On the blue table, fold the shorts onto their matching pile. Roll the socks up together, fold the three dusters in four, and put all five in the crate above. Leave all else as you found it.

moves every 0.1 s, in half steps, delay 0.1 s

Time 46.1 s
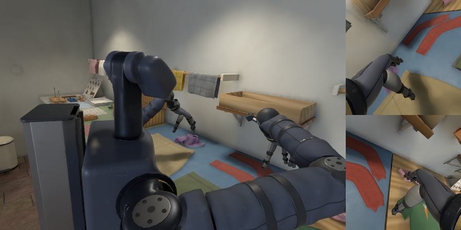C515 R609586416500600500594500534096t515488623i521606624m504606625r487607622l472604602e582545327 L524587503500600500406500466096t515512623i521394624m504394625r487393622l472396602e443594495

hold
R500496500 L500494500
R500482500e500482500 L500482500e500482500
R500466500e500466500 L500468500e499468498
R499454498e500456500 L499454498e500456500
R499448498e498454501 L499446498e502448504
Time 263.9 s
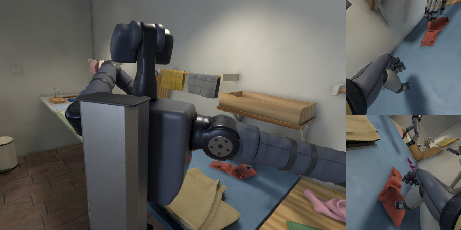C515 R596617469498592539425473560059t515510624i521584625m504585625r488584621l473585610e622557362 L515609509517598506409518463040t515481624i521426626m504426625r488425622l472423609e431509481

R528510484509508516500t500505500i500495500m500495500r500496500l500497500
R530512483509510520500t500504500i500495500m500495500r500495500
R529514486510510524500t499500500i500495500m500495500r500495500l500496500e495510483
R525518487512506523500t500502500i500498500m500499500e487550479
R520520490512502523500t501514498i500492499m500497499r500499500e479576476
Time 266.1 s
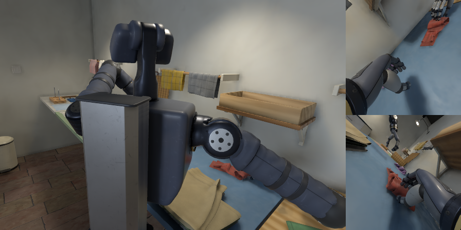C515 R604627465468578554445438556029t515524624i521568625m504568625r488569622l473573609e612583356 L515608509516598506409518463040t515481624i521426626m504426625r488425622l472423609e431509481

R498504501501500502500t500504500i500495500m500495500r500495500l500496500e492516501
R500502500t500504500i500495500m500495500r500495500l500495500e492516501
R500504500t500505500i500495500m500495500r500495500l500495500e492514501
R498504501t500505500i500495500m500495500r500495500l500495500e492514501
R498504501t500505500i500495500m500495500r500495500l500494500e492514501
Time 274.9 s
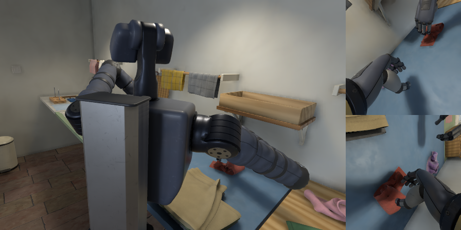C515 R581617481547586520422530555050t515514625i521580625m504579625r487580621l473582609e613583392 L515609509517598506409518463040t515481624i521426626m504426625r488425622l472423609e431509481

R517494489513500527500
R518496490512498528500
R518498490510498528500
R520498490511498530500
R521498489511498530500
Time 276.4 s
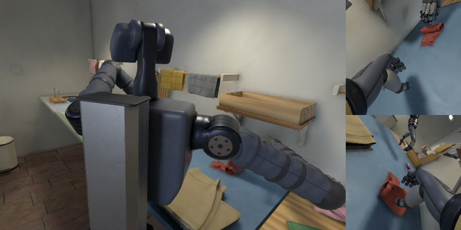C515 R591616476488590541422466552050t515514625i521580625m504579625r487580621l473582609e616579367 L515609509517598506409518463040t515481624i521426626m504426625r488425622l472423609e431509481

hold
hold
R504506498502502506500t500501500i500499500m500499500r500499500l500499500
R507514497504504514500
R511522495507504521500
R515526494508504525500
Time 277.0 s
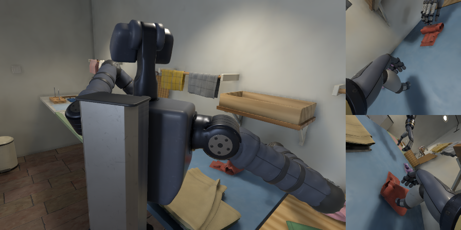C515 R592618475483589543425460553049t515515625i521579625m504578625r487579621l473581609e615581366 L515609509517598506409518463040t515481624i521426626m504426625r488425622l472423609e431509481

R517528493507504527500
R514528492507504527500e477538497
R509522496507504521500
R507516497504504516500
hold
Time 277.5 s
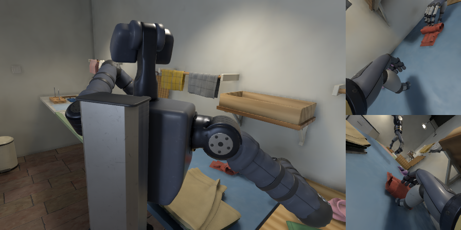C515 R595625474464578550440439552049t515515625i521579625m504578625r487579621l473581609e608593365 L515609509517598506409518463040t515481624i521426626m504426625r488425622l472423609e431509481

hold
hold
hold
R500502500t500505500i500495500m500495500r500495500l500495500
R500504500
Rt500505500m500495500r500495500l500495500
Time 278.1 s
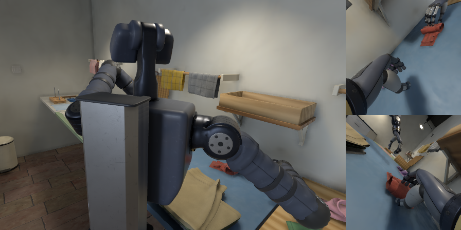C515 R596626474463578550440439552044t515517625i521576625m504576625r487577622l473579609e608593365 L515609509517598506409518463040t515481624i521426626m504426625r488425622l472423609e431509481

R498504501t500505500i500496500m500495500r500495500l500495500
Ri500496500m500495500r500495500l500495500
R498504501501500502500t500504500i500496500m500495500r500495500l500495500
Rt500505500i500496500m500495500r500495500l500495500
R500504500t500505500i500496500m500495500r500495500l500495500
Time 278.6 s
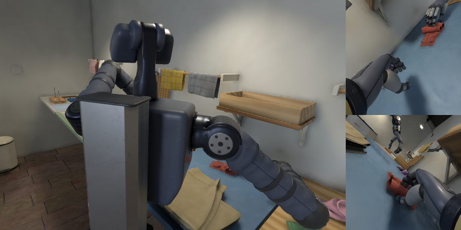C515 R595627474463578551441438552031t515523625i521570625m504568625r487569621l473571609e607594365 L515609509517598506409518463040t515481624i521426626m504426625r488425622l472423609e431509481

Rt500505500i500496500m500495500r500495500l500495500
R498504501t500505500i500496500m500495500r500495500l500495500
R498504501t500505500i500495500m500495500r500495500l500495500
R500504500t500505500i500495500m500495500r500495500l500495500
R500504500502500499500t500506500i500495500m500494500r500495500l500495500
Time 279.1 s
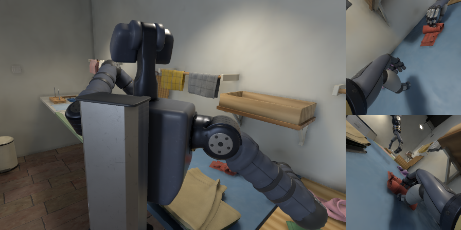C515 R595628474463578551441438552018t515530625i521564625m504561626r487561622l472563609e607595365 L515609509517598506409518463040t515481624i521426626m504426625r488425622l472423609e431509481

Rt500506500i500495500r500496500l500496500
R498504501t500506500i500494500
R498506501t500503499i500496500r500498500l500498500
R500506500501498502500t501514496i499493498m500494498r500495500l500495500
R500504500t503523491i499488495m501491496r500494500l500494500
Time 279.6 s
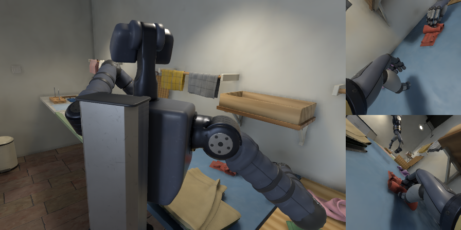C515 R595628474463577551441438551010t514534625i522560626m504558626r487556622l472558609e606596366 L515608509517598506409518463040t515481624i521426626m504426625r488425622l472423609e431509481

R499504503t503521493i499489496m501492497
Rt502516495i499491497
Rt502513496i499492498m500494498
Rt501511496i500493498
Rt501509497i500494498m500495498
Rt501507498i500495498
Rt501506499
Rt501505499i500496499m500496499
R498500501497502497500
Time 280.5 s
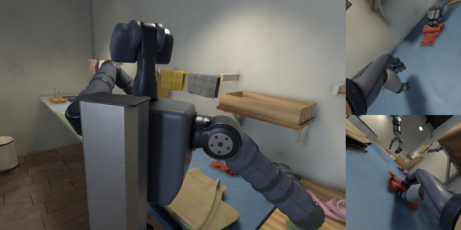C515 R595629474462577552441437550007t515536625i521559626m504556626r487551622l472553609e606596366 L515608509517598506409518463040t515481624i521426626m504426625r488425622l472423609e431509481

R496498502495502493500t500505499i500497500
R494494502495502489500r500499500
R494490502495502487500t500505499l500499500
R493486503493504483500r500498500
R491482504490504480500m500496499
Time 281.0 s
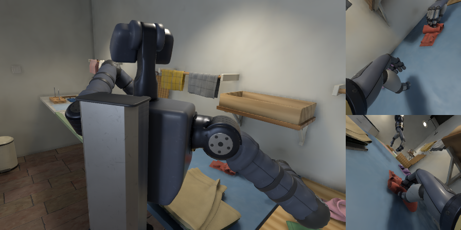C515 R594627474470582549437445554007t515535625i521559626m504556626r487551622l472552609e609591364 L515609509517598506409518463040t515481624i521426626m504426625r488425622l472423609e431509481

R490478506488504477500l500499500
R488478507489504474500i500497499
R486478508491502473500
R486480508490500472500
R484482509490498472500
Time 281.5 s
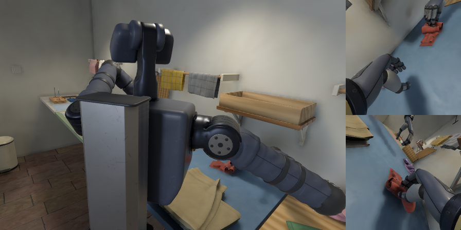C515 R592622476492591540428467561007t515535626i522558626m503555627r487549622l472551609e617577366 L515609509516598506409518463040t515481624i521426626m504426625r488425622l472423609e431509481

R482486508490496472500
R482488508490494472500
R480488510490494472500
R479490513492494471500
R479492513492496471500
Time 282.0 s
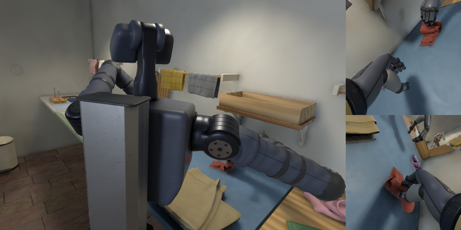C515 R588619478514593533420491560006t515535626i522558626m503554626r487549622l472551609e618575373 L515609509516598506409518463040t515481624i521426626m504426625r488425622l472423609e431509481

R479494511490496472500
R477496512490494472500
R476500515487494473500
R476502515484492477500
R477504516484492477500
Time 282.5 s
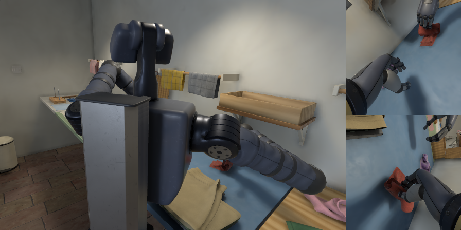C515 R583618482539589524419521554006t515535626i522558626m503554626r487549622l472551609e615581390 L515608509516598507409518463040t515481624i521426626m504426625r488425622l472423609e431509481

R477506516483492475500
R474508515481492475500
R474510515482494477500
R476512515484496478500
R478514514487496479500
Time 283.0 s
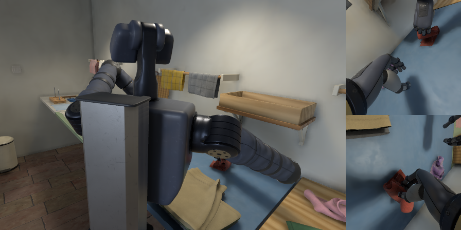C515 R577620486557581513423548543006t515535626i522558626m503554626r487549622l472551609e607585408 L515609509516598506409518463040t515481624i521426626m504426625r488425622l472423609e431509481

R480514510489498483500
R484514509490500487500
R486512508494500490500
R488510507494500492500
R491508504495500493500
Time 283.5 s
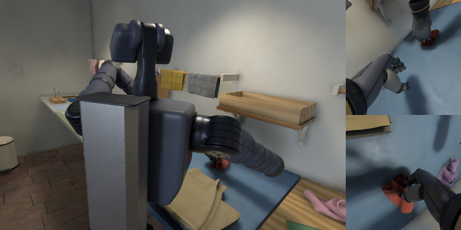C515 R573623488568573506430562537006t515535626i522558626m503554626r487549622l472551609e601586417 L515609509516598506409518463040t515481624i521426626m504426625r488425622l472423609e431509481

R494506502498500494500
Rr500499500
hold
hold
R500500500
hold
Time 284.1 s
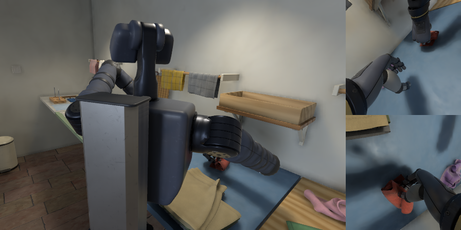C515 R572624488570571505433565536006t515535626i522558626m503554626r487548622l472551609e600586418 L515609509517598506409518463040t515481624i521426626m504426625r488425622l472423609e431509481

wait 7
R502498499
R504498498t500502499i499501500m500502499r500505500l499504501
R504496498t500494499i500508500m500510499r500510500l499514501
R504496498t500488499i500512500m500517500r500518500l499519500
R506496498t500487499i500511499m501515499l501515500
R505496496m501508500r501508499
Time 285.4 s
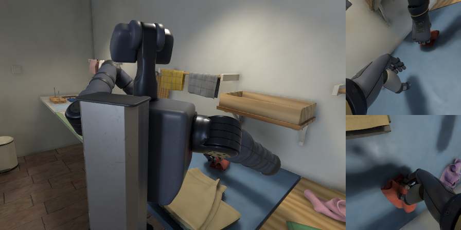C515 R573623488570571505432565536028t515526625i521568626m504569626r487564622l471568610e601586418 L515609509517598506409518463040t515481624i521426626m504426625r488425622l472423609e431509481

R503496497t500496500r500508500l501506500
R504496498t500499500i500501500l501504499
R504496498
R504496498t500501500
R504496498
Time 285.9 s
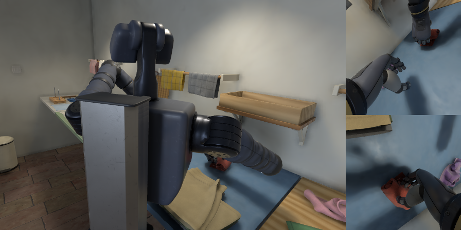C515 R574622487570571505432565536034t515522624i521571625m504571626r487572622l473574609e602585417 L515609509517598506409518463040t515481624i521426626m504426625r488425622l472423609e431509481

R504496498
hold
hold
hold
hold
R496496500501500502500t500492500i500508500m500508500r500508500l500508500
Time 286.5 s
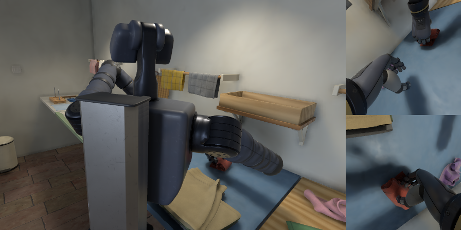C515 R574622487570571505432565536034t515522624i521571625m504571626r487572622l473574609e602585417 L515609509517598506409518463040t515481624i521426626m504426625r488425622l472423609e431509481

R490494502504500505500
R484492503508498508500l500506500
R484490503511498511500l500502500
R486488502513498516500
R489488500516500522500
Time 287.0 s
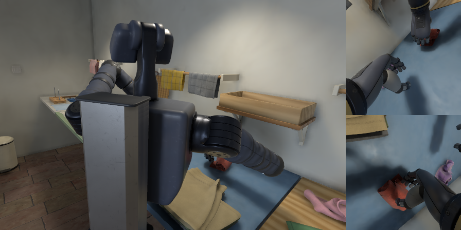C515 R570620488563576512426555540050t515515624i521579625m504579626r487580622l473582609e603586414 L515609509517598506409518463040t515481624i521426626m504426625r488425622l472423609e431509481

R497488497516502523500
R503488497517502525500
R508488494517502525500
R514490492517502525500
R516492491513500527500
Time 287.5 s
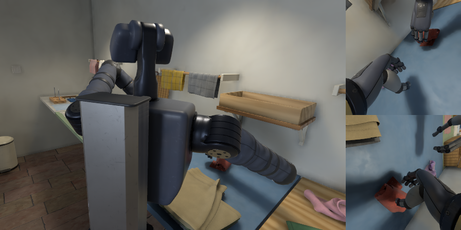C515 R571617488544586524417529548050t515514624i521579625m504579626r487580622l473582609e609586401 L515609509517598506409518463040t515481624i521426626m504426625r488425622l472423609e431509481

R518494490510498528500
R518496490508498529500
R518498492508498529500
R520498491508498529500
R522500491506498530500
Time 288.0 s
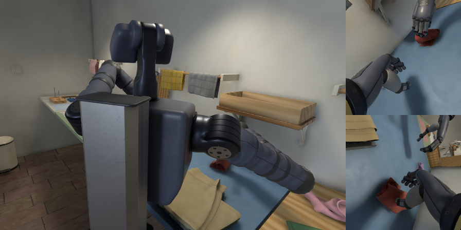C515 R575616485519593532412501548050t515514624i521579625m504579626r487580622l473582609e614584388 L515609509517598506409518463040t515481624i521426626m504426625r488425622l472423609e431509481

R522502491505498528500
R522502491505498528500
R520502491507500527500
R518502492506500524500
R515502494504498520500e500502485
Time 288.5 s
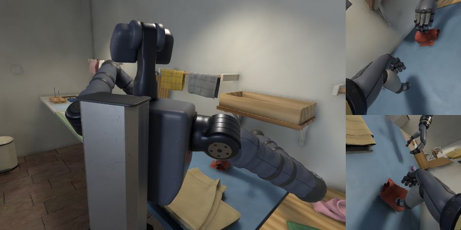C515 R579616483494592538415476546050t515514624i521579625m504579626r487580622l473582609e614584379 L515609509517598506409518463040t515481624i521426626m504426625r488425622l472423609e431509481

R511502495504498516500
R507502497503500512500
R506500498501500508500
hold
hold
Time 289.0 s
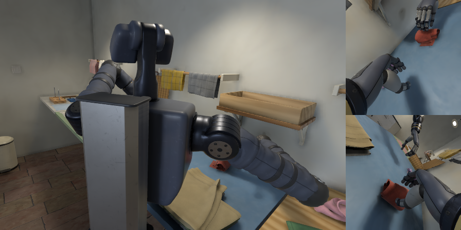C515 R581616482484590540417466544050t515514624i521579625m504579626r487580622l473582609e614585377 L515609509517598506409518463040t515481624i521426626m504426625r488425622l472423609e431509481

hold
R503512501501502508500t500494500i500506500m500506500r500506500l500506500
R507522501501506519500
R512530502503508527500
R512532502503508529500
R507530501502506525500
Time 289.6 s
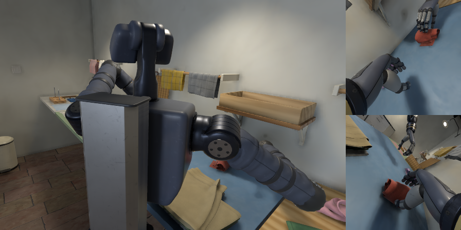C515 R582621483472586542425453547061t515509624i521585625m504585626r487585622l472588609e610592376 L515609509517598506409518463040t515481624i521426626m504426625r488425622l472423609e431509481

R505522502501504519500
R504512500502502510500
R503504501
R500500500
hold
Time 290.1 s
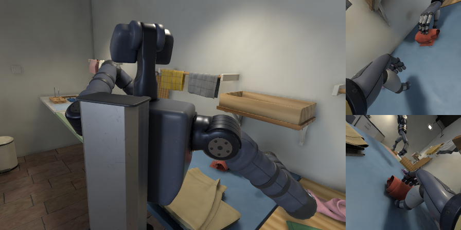C515 R583625483463582544433444548061t515509624i521585625m504585626r487586622l472588609e607596376 L515609509517598506409518463040t515481624i521426626m504426625r488425622l472423609e431509481

Rt500505500i500495500m500496500r500496500l500495500
R500502500t500506500i500494500m500495500r500495500l500494500
Rt500506500m500495500l500495500
R498502501t500505500i500495500m500495500r500495500l500495500
R498502501t500504500i500495500m500494500r500495500l500495500
R500504500t500504500i500495500m500494500r500495500l500495500
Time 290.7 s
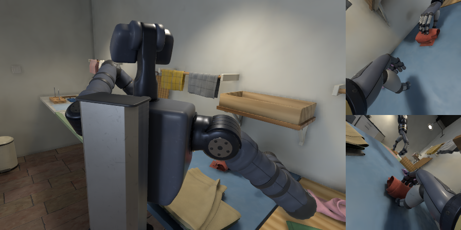C515 R583626483463582544433444548048t515516624i521578625m504579626r487579622l472580609e607596376 L515609509517598506409518463040t515481624i521426626m504426625r488425622l472423609e431509481

R500504500t500504500i500495500m500494500r500495500l500495500
R500504500499500503500t500504500i500495500m500494500r500494500l500495500
Rt500504500i500495500m500494500r500494500l500495500
R498502501500500500500t500504500i500496500m500494500r500494500l500495500
R497504499t500504500i500495500m500494499r500494500l500495500
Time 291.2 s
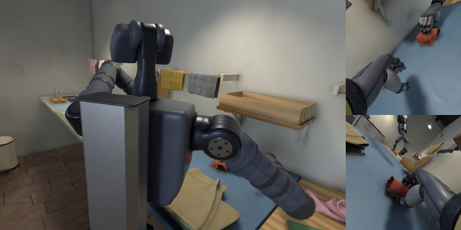C515 R583626483463582544433443549034t515521624i521571625m504569626r487571622l472572609e606596376 L515609509517598506409518463040t515481624i521426626m504426625r488425622l472423609e431509481

Rt500505500i500495500m500494499r500494500l500495500
R500504500t500505500i500495500m500494500r500494500l500495500
Rt500505500i500495500m500495500r500494500l500495500
R500504500t500505500i500495500m500495500r500494500l500495500
R500504500t500506500i500495500m500494499r500494500l500495500
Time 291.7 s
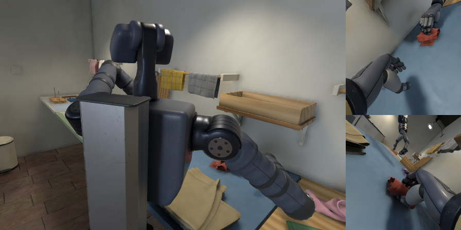C515 R583627483463582544433444549022t515526625i521565626m504563626r487562622l472564609e606597376 L515609509517598506409518463040t515481624i521426626m504426625r488425622l472423609e431509481

R498504501t500506500i500494500l500495500
R498506501t500507499i500493499m500495499
R500506500501500502500t500508499
R500506500t501510497i499493498m500496498r500495499l501496500
R500508500t502522493i499487496m500492497
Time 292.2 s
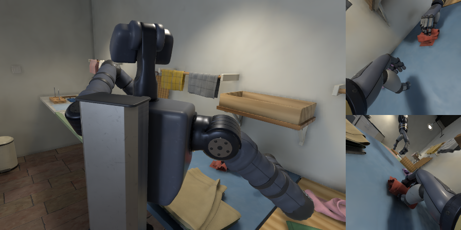C515 R583628484462581544434443548016t515530625i522562626m504561626r487558622l472559609e606598376 L515608509517598506409518463040t515481624i521426626m504426625r488425622l472423609e431509481

R500508500t503532487i499481493m500489495l500496500
R500508500t503530488i499482493
Rt503527489m501490496r501494498
Rt503525490i498483494
Rt503524490i499484494
Rt503523491
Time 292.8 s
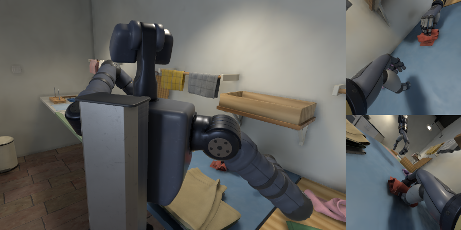C515 R583628484462581545434442548012t515534624i521561626m504560626r487556623l472554609e605598377 L515608509517598506409518463040t515481624i521426626m504426625r488425622l472423609e431509481

Rt502522492i499485495m500491496
Rt502521493r501495498
Rt502520493
Ri498486495m501491497
Rt502519493
Rt502519494m501492497
hold
Rt502518494i500487496
Rr501496498
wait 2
Rt501518494
hold
R500506500497502497500t501517494
R498502501495502493500
R498500501495502489500
R498496501495502487500t501518494
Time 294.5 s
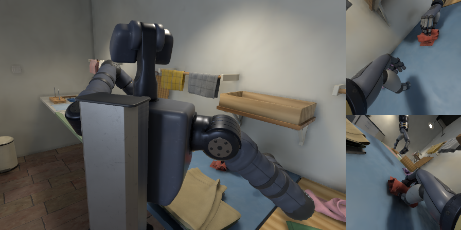C515 R582628484466583543432446550013t515533624i521561626m504560626r487555622l472554609e607596376 L515608509517598506409518463040t515481624i521426626m504426625r488425622l472423609e431509481

R496492502493502483500
R494488502493504479500t502519494e523464499
R491486504492504475500
R489482505491504473500r500497499
R487480505492502471500t501519494l500499500
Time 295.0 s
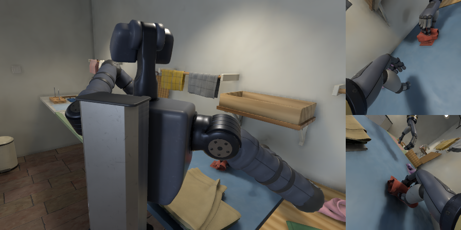C515 R581625484485591538424465555012t516532625i521560626m504559626r487555622l472554609e612587377 L515608509516598506409518463040t515481624i521426626m504426625r488425622l472423609e431509481

R485482506494500470500t501518494
R483484507494498470500
R481486506494496470500
R480486509494496470500t501518495i499490497
R480488509494496470500t501517495
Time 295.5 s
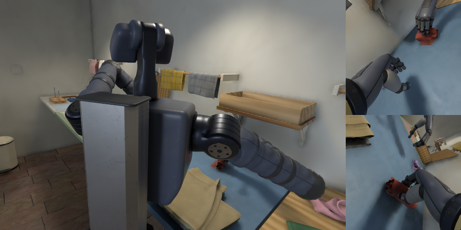C515 R578621486512594532417492555012t516532625i521559626m504558626r487554622l472553609e615583384 L515609509516598506409518463040t515481624i521426626m504426625r488425622l472423609e431509481

R480490509494494470500
R480492509494494470500m500494498
R480494509492496471500t500516495
R480496509488496472500t500515495i500491497m500495498
R480498509487496473500t500515496
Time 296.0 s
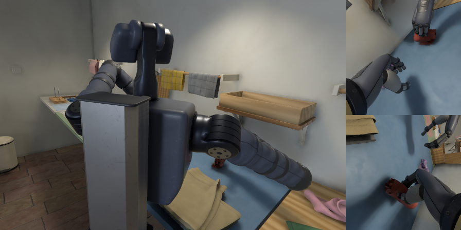C515 R573619488536589526416519550012t516531625i521559626m504558626r487554622l472553609e612584397 L515608509516598506409518463040t515481624i521426626m504426625r488425622l472423609e431509481

R482500510485494474500t500514496i500492497
R482502510482494473500
R482506510482496473500i499493498
R480508509483496475500
R482510508483496475500
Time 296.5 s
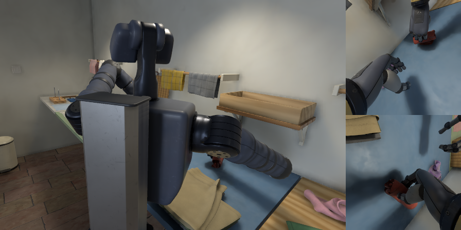C515 R569620490557581515422547541012t517531625i521559626m504557625r487553621l472553609e605584413 L515609509516598506409518463040t515481624i521426626m504426625r488425622l472423609e431509481

R482514508485496476500
R482516508486496478500
R483516507488498481500t499514496m500496499
R484518509491500484500
R485516506492502486500
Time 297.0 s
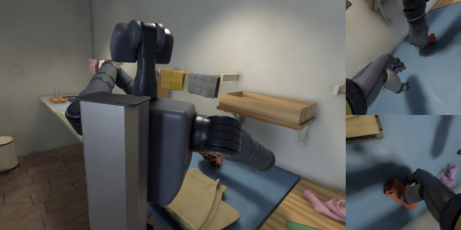C515 R565624492572569507433566532012t517531625i521559626m504557626r487553621l472553609e597585425 L515609509516598506409518463040t515481624i521426626m504426625r488425622l472423609e431509481

R489512505494502490500t499513497l500499500
R493508503497500493500
R494508502498500494500t499512497
R496504502498500496500i500494498
Rt499511497
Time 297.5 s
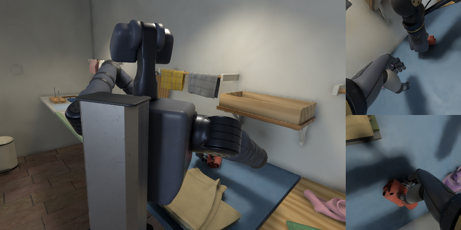C515 R563626493576564504438572530012t516530626i521558626m503557626r487553621l472552609e593585428 L515609509516598506409518463040t515481624i521426626m504426625r488425622l472423609e431509481

hold
Rt499510498i500495499m501497499
Rr501500500
R502500499t499506499i500500499m500502500r500505501l499505501
R504498498t498495499i500511500m500513500r500516501l498517502
R503496497t498486498i499515499m500520499r500525500l500526501
R503494497t499484498i499518499m500516499r500520499l501522500
R504494498t500486499i499514499m500513500r500512499
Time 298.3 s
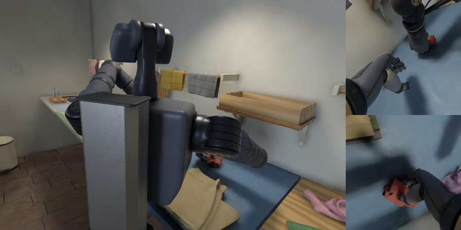C515 R564625493577564504438572530034t515522625i521570626m504572625r487572622l471572611e593585428 L515609509517598506409518463040t515481624i521426626m504426625r488425622l472423609e431509481

R504496498t500494500i500508500m500506500r500505500l501507498
R504496498r500503500
R506496498l501503499
R506496498t500501500
R504496498
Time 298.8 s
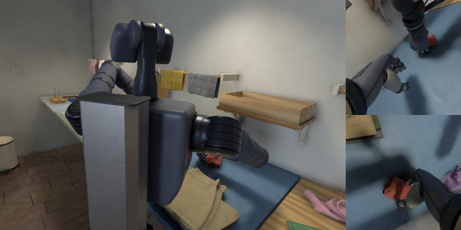C515 R565624492577564504438572530053t515513624i521581626m504580625r487581622l472583609e594584427 L515609509517598506409518463040t515481624i521426626m504426625r488425622l472423609e431509481

R502494499
R503494497
R503496497
R504496498
R504496498
